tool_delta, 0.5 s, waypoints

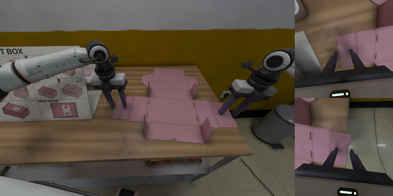R 370 418 312, -9 100 1, 99 9 -9, 50. L -138 415 358, 8 100 -1, 99 -8 -8, 51. Base. Head 12 46. Camera 1170, 0 72 70, 100 0 0

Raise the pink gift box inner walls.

R500472468500500500501 L500529470499500500499 B500500500
